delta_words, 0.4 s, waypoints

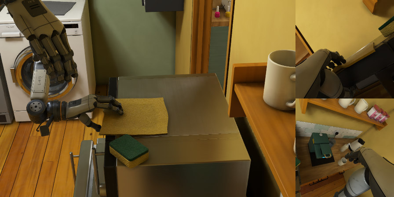R -199 373 751, 0 100 0, 74 0 -67, 96, tips 15 -12 123, 21 106 124, 4 106 125, -13 107 122, -28 104 102. L -129 719 1046, 77 64 7, -63 77 -6, 65, tips 15 -13 124, 21 -93 125, 4 -93 125, -13 -87 122, -27 -84 109. Camera 700, -1 52 85, 100 2 0

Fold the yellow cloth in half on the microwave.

R right 0 L left 12 up 7 near 2 cw 2 tipright 4 close 15t500495500i500512500m500509500r500503500l499502500
